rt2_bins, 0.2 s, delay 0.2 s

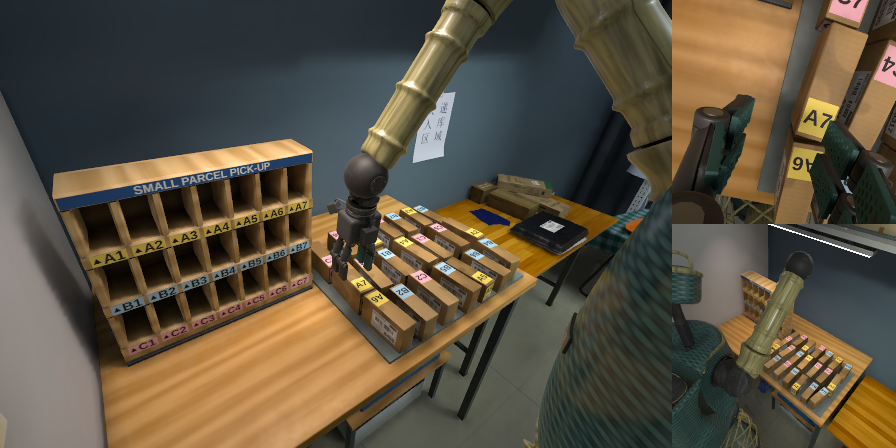R 602 -85 175, 8 -3 -100, -34 -94 0, 59. Base. Camera 272 433 649, 51 -69 -51, -79 -61 4

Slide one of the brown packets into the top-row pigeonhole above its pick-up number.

0 127 118 121 130 129 127 122 128 128 128
